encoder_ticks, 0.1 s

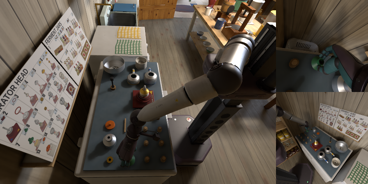R joints -51 82 -37 68 -71 -41 78, 574 390 54, 0 1 -100, 45 89 1, 29, tips 15 25 124, 23 70 125, 6 68 125, -10 40 66, -22 39 60. Torso joints 882. Base. Camera 562 585 801, -4 -64 -77, -100 1 4
1463,2976,1625,2826,1244,1577,2932,29,15,25,124,23,70,125,6,68,125,-10,40,66,-22,39,60,882,0,0,2048

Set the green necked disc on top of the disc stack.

1463,2976,1625,2826,1244,1577,2932,21,15,29,124,23,66,125,6,63,125,-10,41,66,-21,39,60,882,0,0,2048
